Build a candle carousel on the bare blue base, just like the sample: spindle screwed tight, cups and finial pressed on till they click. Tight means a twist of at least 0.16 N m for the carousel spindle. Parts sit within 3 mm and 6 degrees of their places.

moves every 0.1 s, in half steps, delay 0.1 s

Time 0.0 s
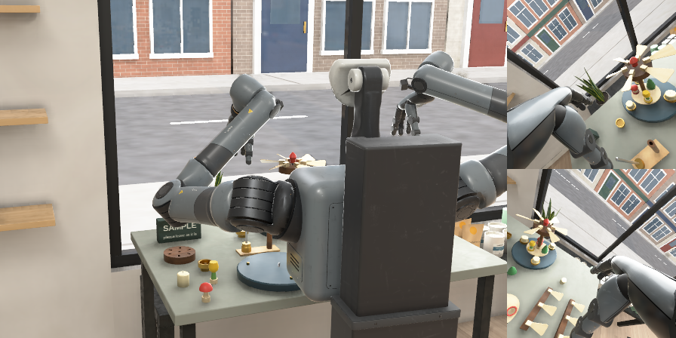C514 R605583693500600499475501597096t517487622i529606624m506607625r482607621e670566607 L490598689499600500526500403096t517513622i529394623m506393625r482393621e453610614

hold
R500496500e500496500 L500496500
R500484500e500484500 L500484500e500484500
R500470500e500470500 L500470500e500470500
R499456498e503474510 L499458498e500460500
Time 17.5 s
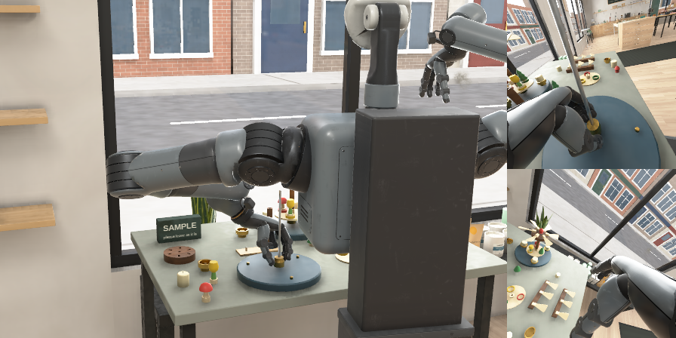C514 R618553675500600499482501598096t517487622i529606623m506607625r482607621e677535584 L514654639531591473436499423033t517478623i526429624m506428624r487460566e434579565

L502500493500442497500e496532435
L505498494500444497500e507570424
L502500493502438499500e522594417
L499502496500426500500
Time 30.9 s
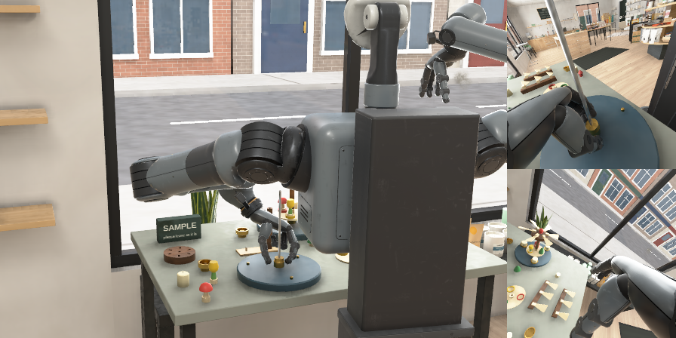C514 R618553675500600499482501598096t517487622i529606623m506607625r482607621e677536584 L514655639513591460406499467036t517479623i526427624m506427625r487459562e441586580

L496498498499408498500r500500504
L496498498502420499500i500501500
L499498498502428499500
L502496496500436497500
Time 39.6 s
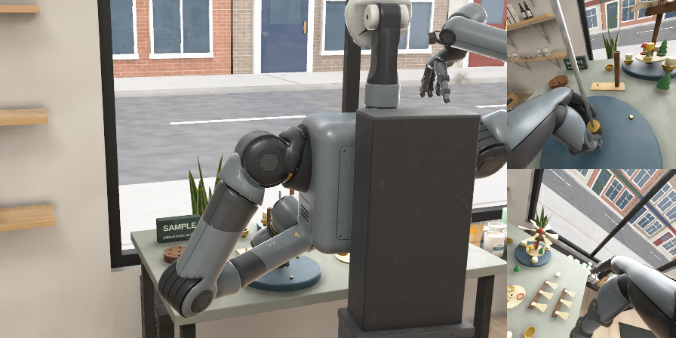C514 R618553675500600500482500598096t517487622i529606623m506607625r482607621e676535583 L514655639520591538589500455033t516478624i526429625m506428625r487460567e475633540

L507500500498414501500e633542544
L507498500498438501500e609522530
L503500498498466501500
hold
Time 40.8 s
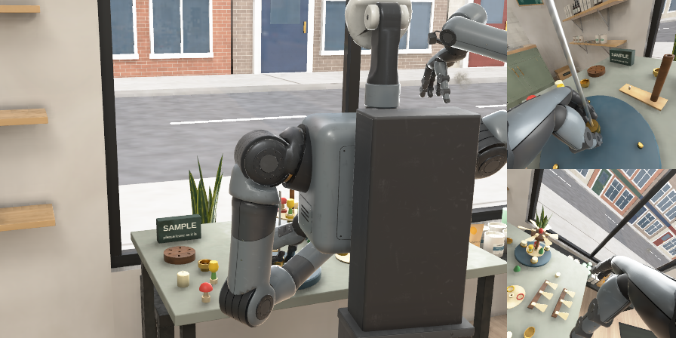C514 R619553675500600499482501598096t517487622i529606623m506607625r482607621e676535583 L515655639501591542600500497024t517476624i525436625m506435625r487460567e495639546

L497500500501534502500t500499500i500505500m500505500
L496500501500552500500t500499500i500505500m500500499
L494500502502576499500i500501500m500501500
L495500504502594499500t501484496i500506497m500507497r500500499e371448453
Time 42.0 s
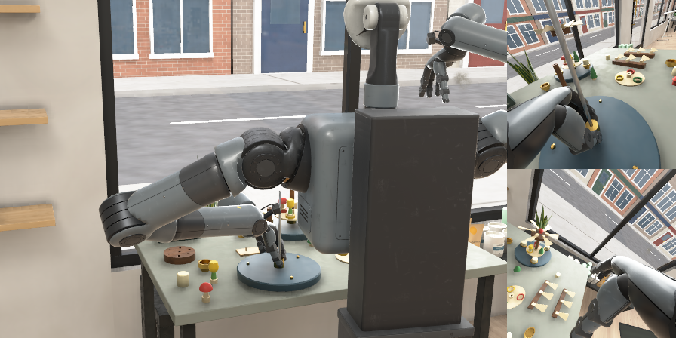C514 R618553675500600499482501598096t517487622i529606623m506607625r482607621e677535584 L515655639540591489473500404017t518472623i525440624m506438625r487460560e435592551

L497498502500564500500
L497500502500566500500
L498500504498576501500r500499499
L501498504498586501500
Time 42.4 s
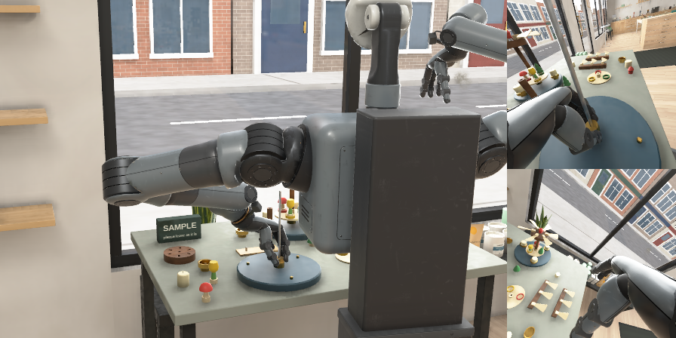C514 R619553675500600500482500598096t517487622i529606623m506607625r482607621e677535584 L515655639529591471429500429017t518472623i525440624m506438625r487459558e435584567

L502498503499596498500
R497500502e504518515 L502498503499602498500
R500500500 L504500502500604500500
L504500502500604503500
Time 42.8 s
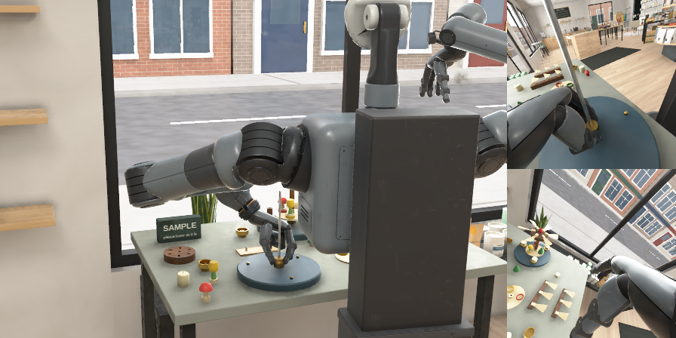C514 R618553675500600500482500598096t517487622i529606623m506607625r482607621e677536584 L515655639503591458400501494017t518472623i525440624m506438625r487458557e446591587

L506500501500606503500
L504500499501604502500
L504500499501590502500t501466486r500499499e566492563
L503500500500570503500
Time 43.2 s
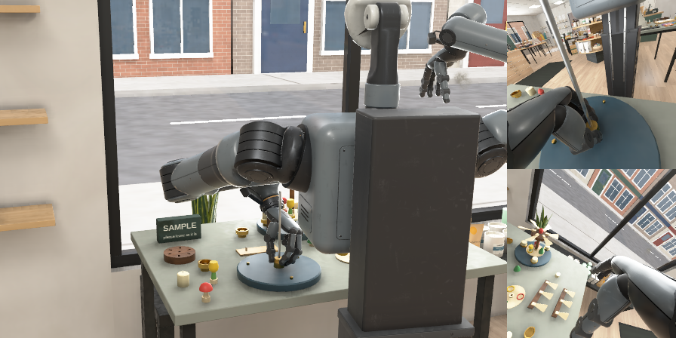C514 R618553675500600499482501598096t517487622i529606623m506607625r482607621e677535584 L514655639475591467422501563016t518472623i525441624m506438625r487458557e461591603

L503500500500542503500e532486531
Re501502502 L502500503
hold
hold
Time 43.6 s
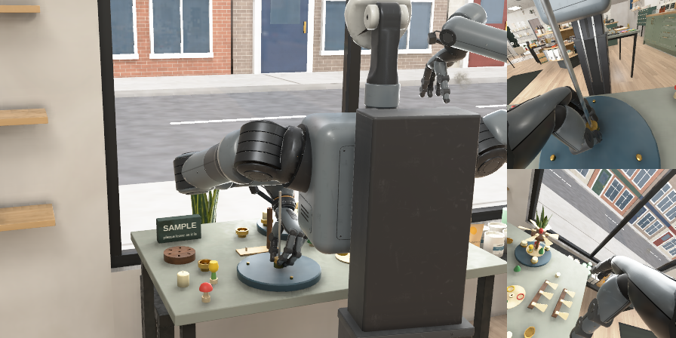C514 R618553675500600500482500598096t517487622i529606623m506607625r482607621e677535584 L514655639469591472435500576016t518472623i525441624m506438625r486457556e465589606

L500500500500500500500
hold
hold
L501500502
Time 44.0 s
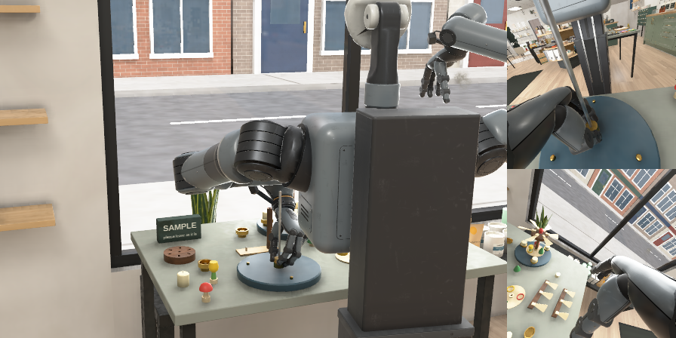C514 R618553675500600499482501598096t517487622i529606623m506607625r482607621e677535584 L514655639469591473435500576016t518472623i525441624m506438625r486457556e465589606

L500500500
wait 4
L501500502t500480494i499509497m500512495
L502500503500494500500t500498500i500501500m500501500
L501500504500470500500t500501500i500499500m500499500
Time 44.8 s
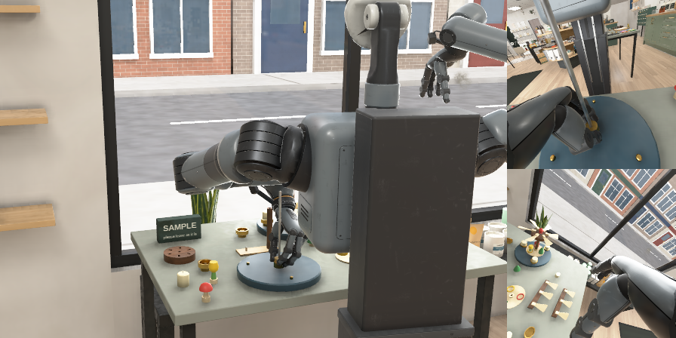C514 R619553675500600499482501598096t517487622i529606623m506607625r482607621e677535584 L514655639469591472434500575018t517473623i525440624m506437625r486457556e465590606

L499500506500442500500t500501500i500499500m500499500
R498500501 L496500505499418498500t500501499i500498499m500498499
L494500505499402498500t500502499m500498499e428498432
L491500502499396498500t500505500i501491500m500492500r500501503e421490417
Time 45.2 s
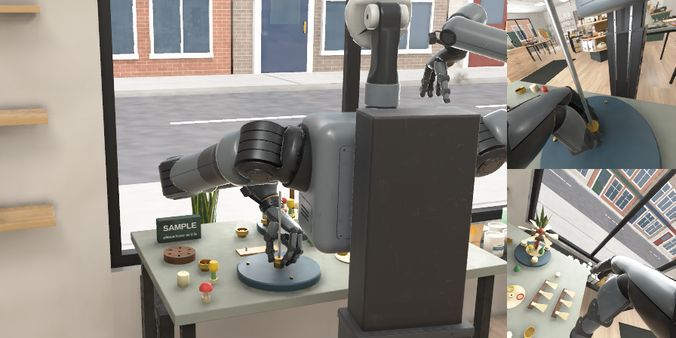C514 R619553675500600499482501598096t517487622i529606623m506607625r482607621e677535584 L515655639488591459404500528024t517476623i525437624m506435624r486457556e453590596

L493500500500394500500i501490500m500494500r500501505e421484404
L493500498500394500500t499501501i501491500r500501505
L493498498499396498500i500497501r500501505
L493500498500406497500r500501505
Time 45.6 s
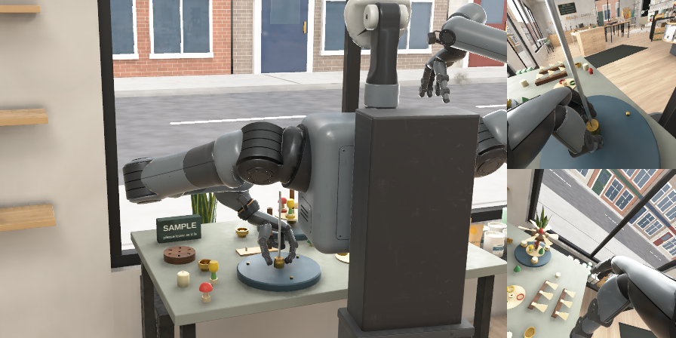C514 R618553675500600499482501598096t517487622i529606623m506607625r482607621e677536584 L514655639520591463412499452035t517479623i526427624m506429624r487458562e439586576

L495500496502418499500i500502500r500501504
L496500495502428499500r500501503
L499500496502434499500
L504500495500440497500e496530435
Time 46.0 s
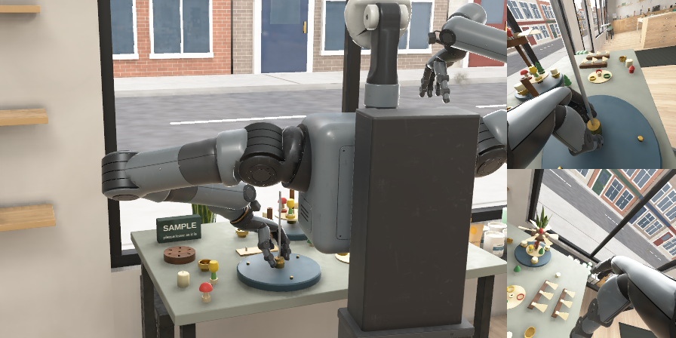C514 R618553675500600499482501598096t517487622i529606623m506607625r482607621e677536584 L514655639536591479451500413033t517478624i526429624m506429624r487460566e433580562

L502498493500442497500
L500500493500436500500e522588417
L501502494500424500500
L499502496500414500500
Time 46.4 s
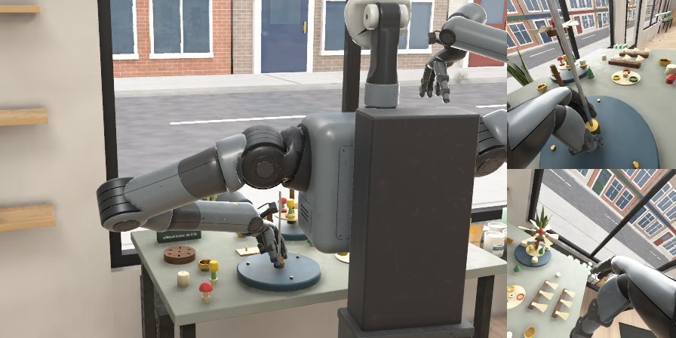C514 R618553675500600499482501598096t517487622i529606623m506607625r482607621e677536584 L515655639542591498497499400033t517478624i526429624m506429624r487460567e438598545

L498500497501406502500
L498500497501398502500e614626458
L502502496501392502500
L505502496501392502500e639602517
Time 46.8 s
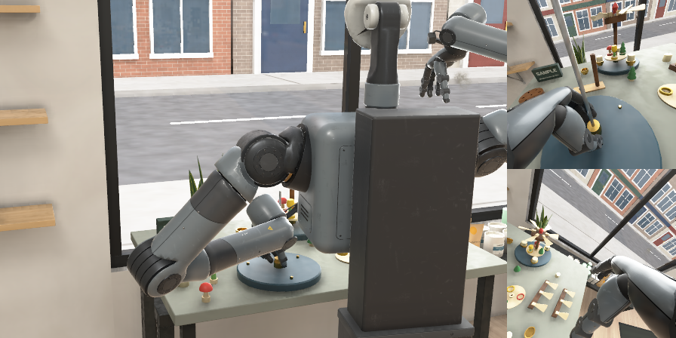C514 R618553675500600499482501598096t517487622i529606623m506607625r482607621e677535584 L514655639532591527565500424033t517478624i526429624m506429624r487460567e461624536

L506502495500394500500
L508500497498398501500
L508500497498414501500
L507498500498438501500e604520531
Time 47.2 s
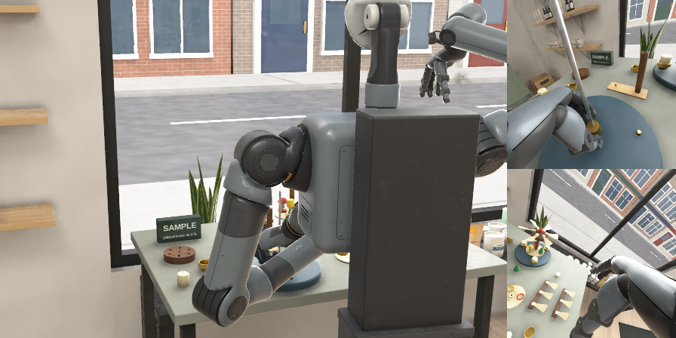C514 R619553675500600499482501598096t517487622i529606623m506607625r482607621e677536584 L515655639506590542599500486033t517478624i526429624m506429624r487460567e489638544

L502500499498466501500
hold
hold
L500500500
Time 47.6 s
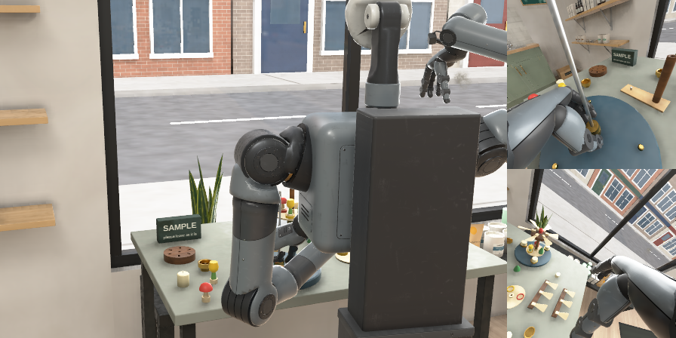C514 R618553675500600499482501598096t517487622i529606623m506607625r482607621e677535584 L514655639499591542600500501033t517478624i526429624m506429624r487460567e497639546

Lt500497500i500502500m500503500
Lt500495500i500504500m500505500
L500500500500502500500t500495500
L500500500500504500500t501500500i500504500m500505500
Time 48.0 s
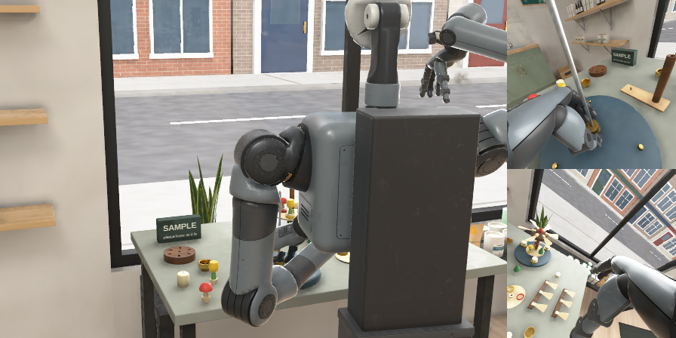C514 R619553675500600499482501598096t517487622i529606623m506607625r482607621e677535584 L515655639500591542600500500027t516476624i525432624m506433624r487460567e497639546

L497500500500506500500t500501500i500504500m500505500
L497500500500510500500i500504500m500505500
L497500500500516500500i500504500m500505500
L497500500500532500500i500504500m500500499
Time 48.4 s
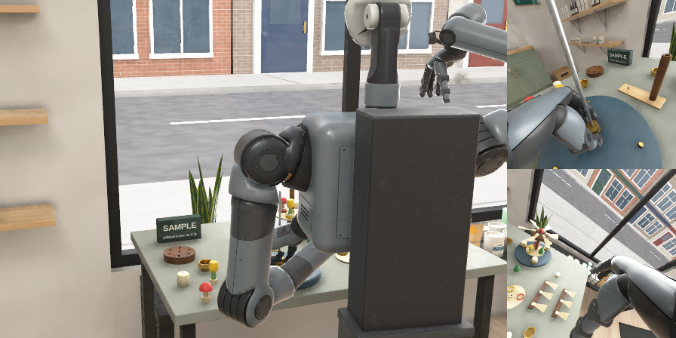C514 R618553675500600499482501598096t517487622i529606623m506607625r482607621e677535584 L514655639503591542600500492023t517477624i525437624m506438625r487460567e494638544

L498500501500552500500i500504501m500499500
L497498502500574500500i500504500
L494498502502594499500t501484497i500506498m500507498r500500499e369450454
L494498502502604499500t503470490i499512494m500514494r500500497
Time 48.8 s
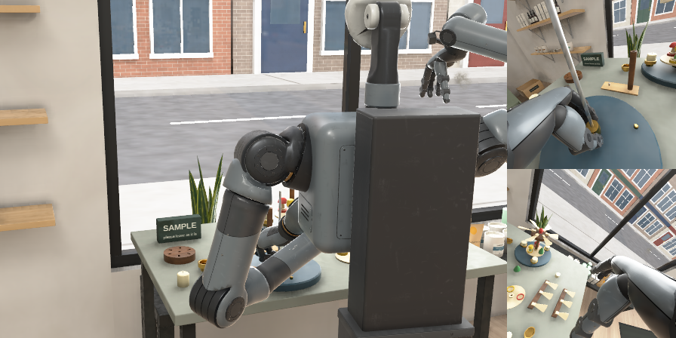C514 R619553675500600499482501598096t517487622i529606623m506607625r482607621e677535584 L514655639523591534582500443021t517476624i525440625m506437625r487460566e474632536

L497498502502600499500t504460483i499517492m500519491e365414482
L497496502502574499500t504462484r500500497
L496496501502548499500i498519492m500519491r500500497
L497496502502536499500r500500497
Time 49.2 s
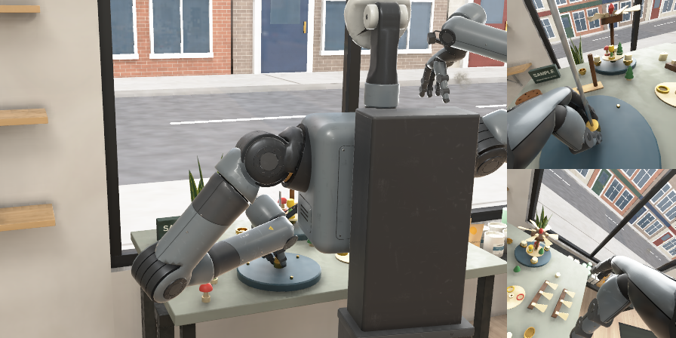C514 R618553675500600499482501598096t517487622i529606623m506607625r482607621e677536584 L515655639539591516539500408018t517473623i525439624m506438624r487460563e453618535

L498498501501534502500r500500497
L498498501500536500500
L498498501500538500500r500499497
L500498503500552500500e444422545
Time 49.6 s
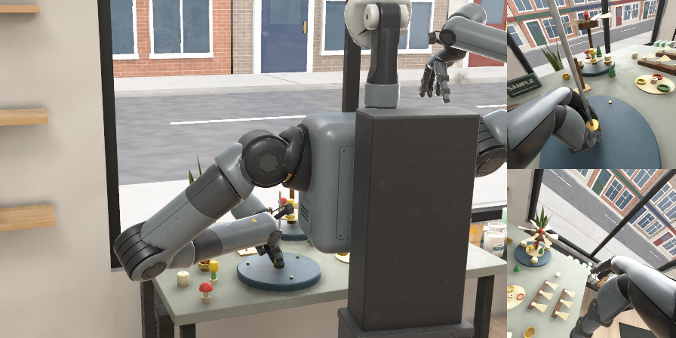C514 R618553675500600499482501598096t517487622i529606623m506607625r482607621e677536584 L515655639541591505512500401018t517473623i525439624m506438624r487460559e444608539

L502498503500568500500
L502498503499574498500t504464485r500499499
L500498503499570498500
L500498503500564500500
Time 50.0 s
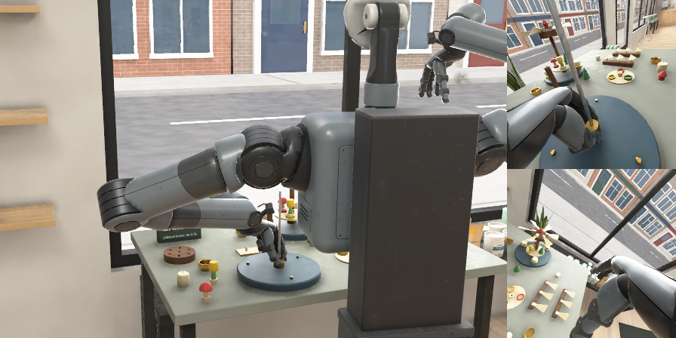C514 R618553675500600499482501598096t517487622i529606623m506607625r482607621e677535584 L515655639539591484462500408018t516472623i525439624m506438624r487458557e434587556

L500500503500566500500m500520490r500499499
L500500503500576500500
L502498503500586500500
L504498502500596500500
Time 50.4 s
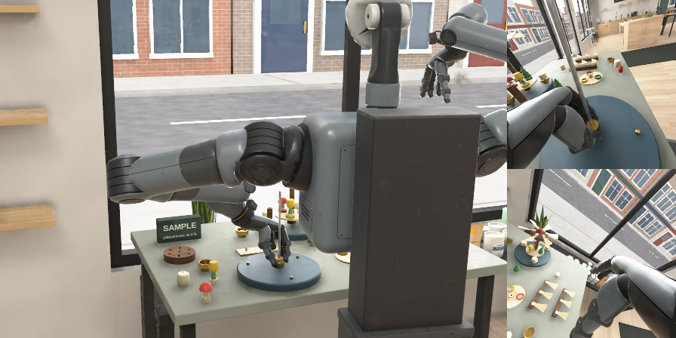C514 R619553675500600500482500598096t517487622i529606623m506607625r482607621e677535584 L515655639524591466419500442017t516472623i525439624m506438625r486457556e437585572

L506500501500602500500
L506500501500604500500
L507500500500604500500
L506500498498606501500
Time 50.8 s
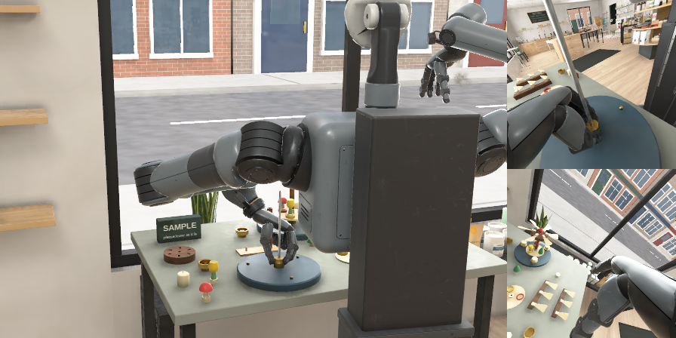C514 R618553675500600499482501598096t517487622i529606623m506607625r482607621e677535584 L515655639495591459401501514017t516472623i525439624m506438624r486457556e450591592

L505500496500604503500
L505500496500590503500
L503500498500570503500e550488545
L502500499500540500500e528482529
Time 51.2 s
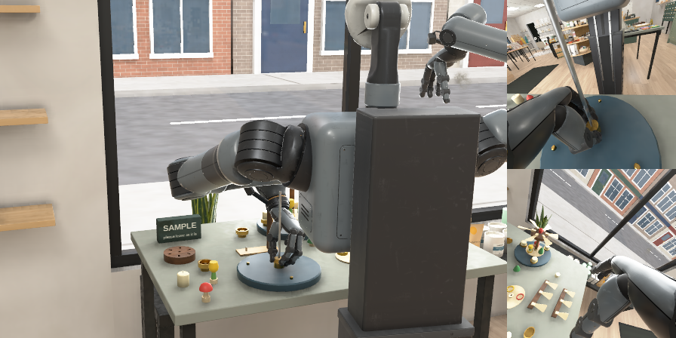C514 R619553675500600499482501598096t517487622i529606623m506607625r482607621e677535584 L515655639470591470430500572017t517472623i525439624m506438624r486457556e464591605

L500500500500516500500
hold
hold
Lt503469488i499517493m500517492
L500500500498494501500t501487497i499507498m500508497
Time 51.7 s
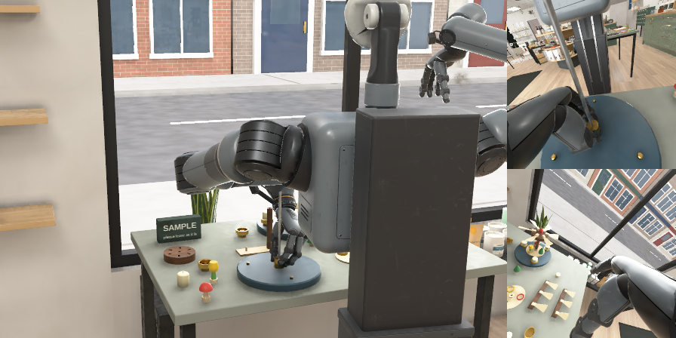C514 R618553675500600499482501598096t517487622i529606623m506607625r482607621e677535584 L515655639468591473435501576017t517472623i525439624m506438625r486457556e465589607

L498500501498470501500t500501500i500499500m500499500
L497500502500442500500t500501500
L495500504500418500500t500501500i500498500m500498500
L494502502500402500500t500501500i500498500m500498500e425496432
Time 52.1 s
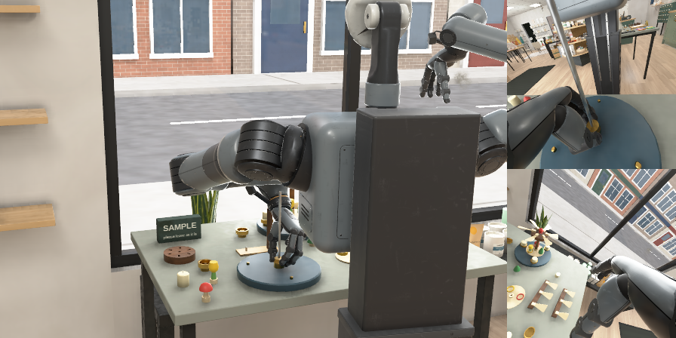C514 R619553675500600499482501598096t517487622i529606623m506607625r482607621e677535584 L515655639477591464416500554022t516475624i525437625m506436625r486457556e458590601

L493500500499396498500t501503500i500496500m500495500
L492500499500394497500t501505500i501492500m500493500r500501505
L493498498502394499500t501503500r500503506
L495498496500396500500t500501500i500496500m500497500r500502507e437462402
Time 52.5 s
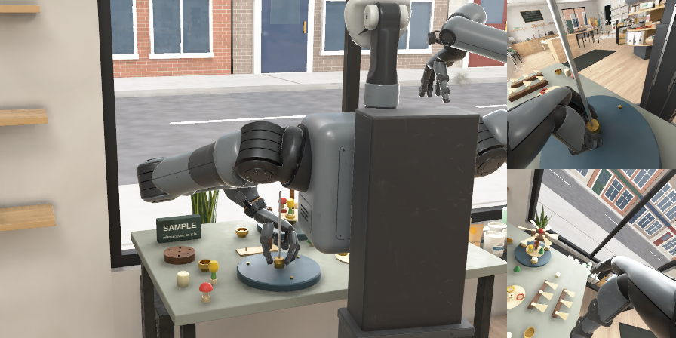C514 R618553675500600499482501598096t517487622i529606623m506607625r482607621e677536584 L514655639508591459402500479032t517479624i526431625m506430625r487458559e442588581

L495500496499408498500t500499500r500501505
L496502498500420497500r500500504
L498502497502428499500
L499500496502434499500
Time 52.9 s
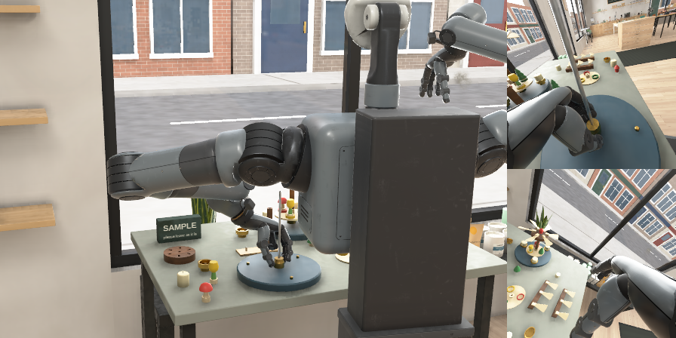C514 R618553675500600499482501598096t517487622i529606623m506607625r482607621e677536584 L514655639532591472436499423033t517478624i526428625m506428625r487460566e434580565

L502498493502442499500e496534432
L504498492502444499500
L501500494502438499500
L500502497502426499500
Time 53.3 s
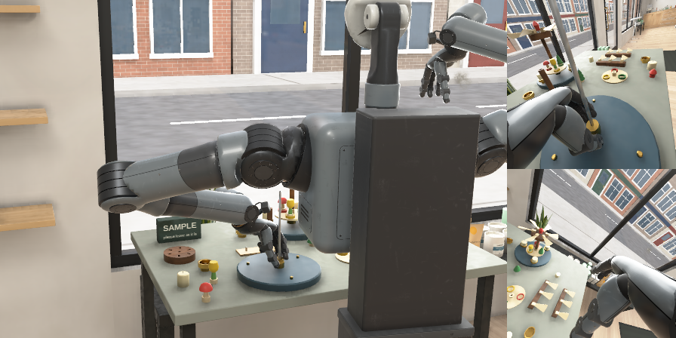C514 R618553675500600499482501598096t517487622i529606623m506607625r482607621e677535584 L514655639540591489475499403033t517478624i526428625m506428625r487460566e435590551

L500502497500416500500
L499502496501406502500
L499500496501398502500
L502500496501392502500
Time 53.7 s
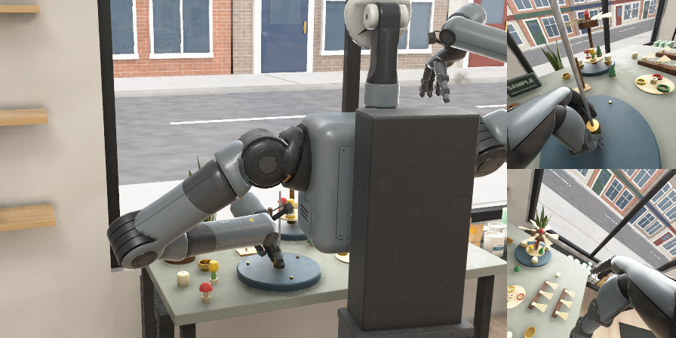C514 R618553675500600499482501598096t517487622i529606623m506607625r482607621e677536584 L514655639539591516538500407033t517478624i526428625m506428625r487460566e452617536

L505502496500392500500e640606511
L508502497500394500500
L508500497498396501500
L508500497498412501500
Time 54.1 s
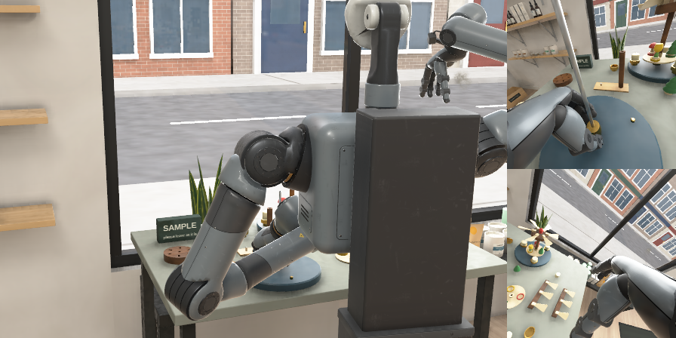C514 R618553675500600499482501598096t517487622i529606623m506607625r482607621e677536584 L514655639517590540592500462034t517479624i526428625m506428625r487460566e483636541

L508500497498436501500e608522533
L504500499498464501500e569510515
hold
hold
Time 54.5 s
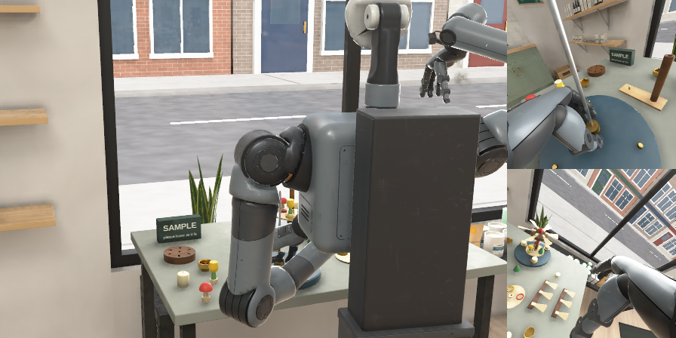C514 R619553675500600499482501598096t517487622i529606623m506607625r482607621e677536584 L515655639500591542600500501034t517478624i526428625m506428625r487460566e498639546

hold
Lt500498500i500503500m500503500
L500500500500502500500t500495500i500505500m500505500
L500500500500504500500t500495500i500505500m500506500
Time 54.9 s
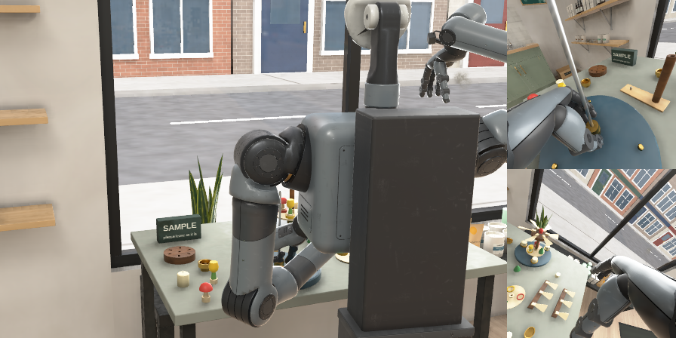C514 R618553675500600499482501598096t517487622i529606623m506607625r482607621e677536584 L515655639500591542600500501031t517477624i526430625m506430625r487460566e497639546

L499500498500506500500t499500500i499505500m500506500
L497500500500510500500t500501500i499505500m500506500
L497500500500516500500i499505500m500506500
L497500500500532500500i499506500m500500499
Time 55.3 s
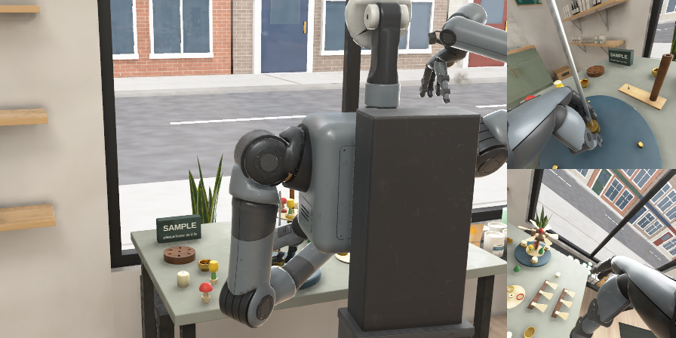C514 R619553675500600499482501598096t517487622i529606623m506607625r482607621e677536584 L514655639502591542600500494024t517477624i525436625m506436625r487460566e495638544

L497500502500554500500i499506500
L495500504500578500500t500497500i500502500m500501500e392468457
L494500502500598500500t501483496i499507497m500509498r500500499
L496498501502608499500t503469490i499514494m500515494r500500497e354422464
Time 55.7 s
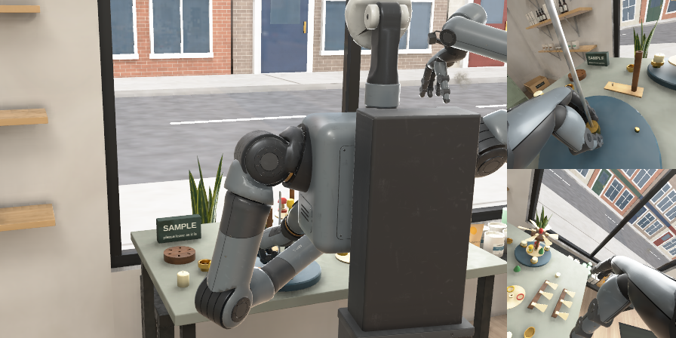C514 R619553675500600499482501598096t517487622i529606623m506607625r482607621e677535584 L515655639520591536587500450022t517477624i525440625m506437625r487460566e474632536

L497498502502608499500t504460483i498519491m500518491
L498498504502608499500t503462484r500500497e361382519
L500498503502608499500t503462484i498520491m500520490r500500497
L497498502502594499500
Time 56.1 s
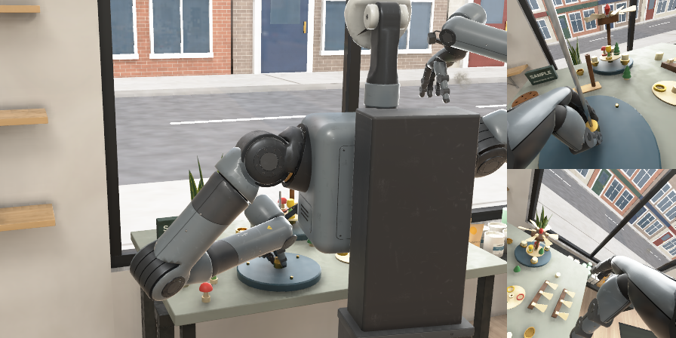C514 R618553675500600500482500598096t517487622i529606623m506607625r482607621e677535584 L515655639541591510523500403017t517473623i525440624m506438625r487460563e444608540

L497498502500576500500t505464485r500500497
L500498503500570500500
L497498502500566500500r500499497
L497500502500562500500
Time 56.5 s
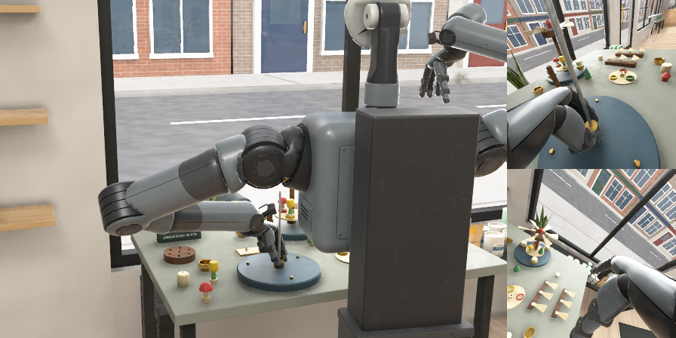C514 R618553675500600499482501598096t517487622i529606623m506607625r482607621e677535583 L515655639539591486465500406017t517473623i525441624m506438625r487460559e434586557

L498500504500562500500e504476565
L498498504500564500500r500499499
L500498503500562500500
L500498503500556500500
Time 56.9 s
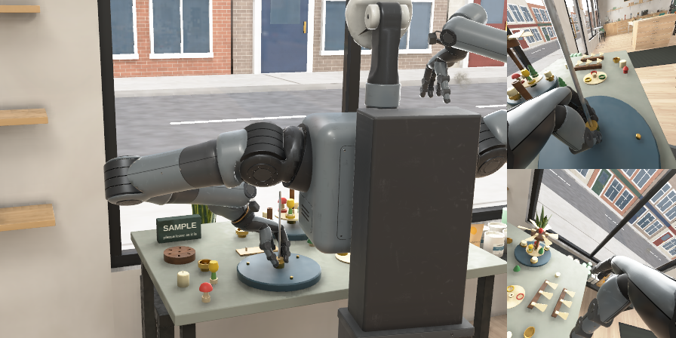C514 R619553675500600499482501598096t517487622i529606623m506607625r482607621e677536584 L515655639529591470427501432017t517472623i525441624m506438625r487458557e436585569

L500498503500546500500
L500498503500544500500
L500498503500548500500
L500498503498552501500
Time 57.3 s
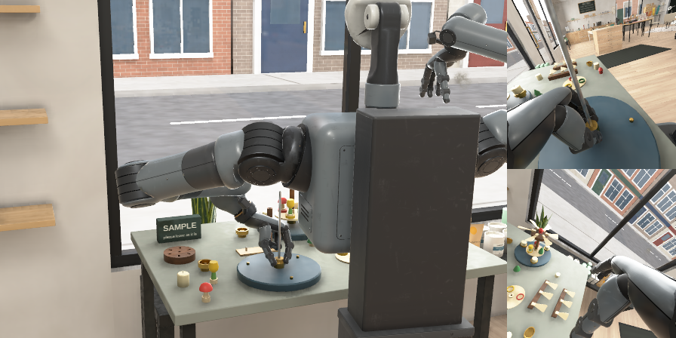C514 R619553675500600499482501598096t517487622i529606623m506607625r482607621e677536584 L515655639517591462408501462017t518472623i525441624m506438625r487458557e441589579

L501498504500552503500
L501498504501552502500
L501498502500552500500e537502555
L501498502500554500500t502465485i498519492m500522489r500499499
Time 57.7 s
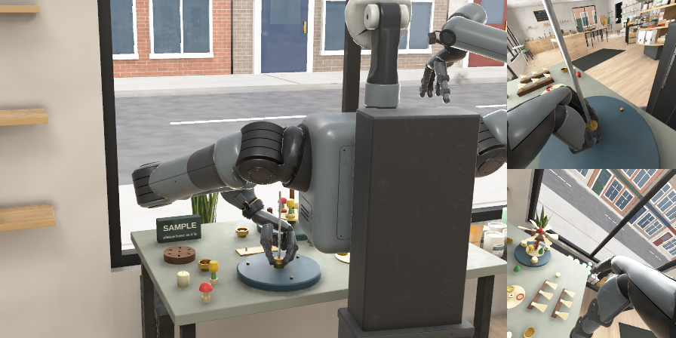C514 R619553675500600499482501598096t517487622i529606623m506607625r482607621e677536584 L515655639501591458400501499016t518472623i525441624m506438625r487458557e448591589

L502500503501554502500
L502500503501552502500
L502500503501552502500
L502500503498554501500
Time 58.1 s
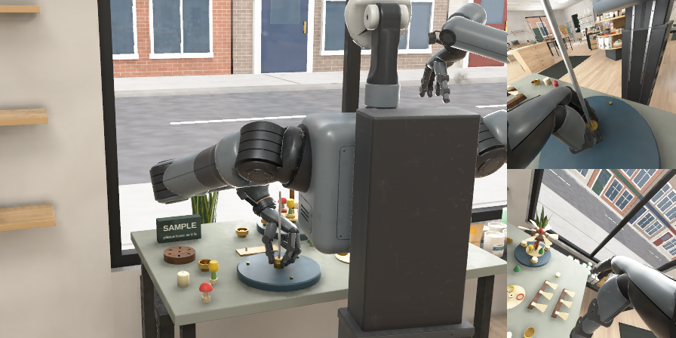C514 R618553675500600500482500598096t517487622i529606623m506607625r482607621e677536584 L515655639485591461407501538016t518472623i525441624m506438625r486457556e457592599

L502500503498554501500
L504500502501550502500
L504500502501542502500e529486528
L502500503500530500500
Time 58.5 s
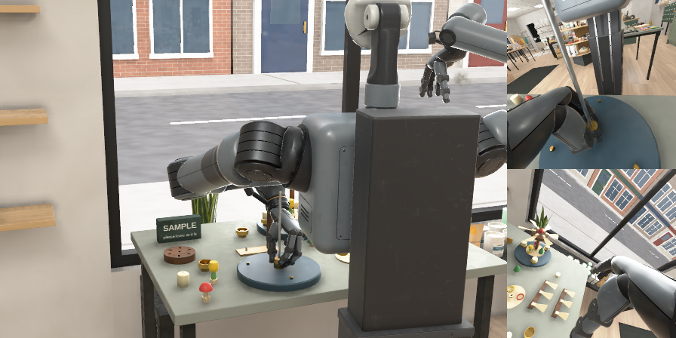C514 R618553675500600499482501598096t517487622i529606623m506607625r482607621e677536584 L514655639471591469428501569016t518472623i525441624m506438625r486457556e464591605

L502500503500514500500
hold
hold
L500500500500500500500
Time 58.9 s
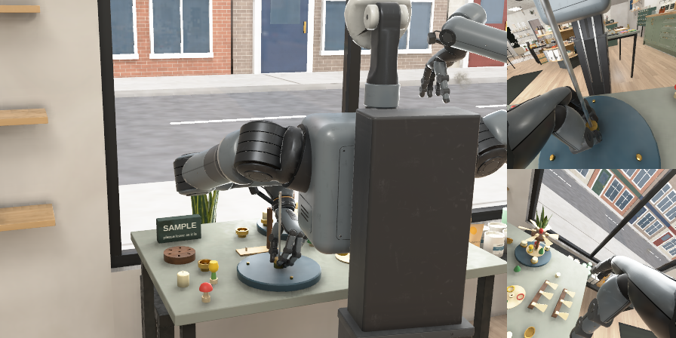C514 R618553675500600499482501598096t517487622i529606623m506607625r482607621e677536584 L514655639469591472435501576016t518472623i525441624m506438625r486457556e465590606

hold
hold
L501500502
L500500500
hold
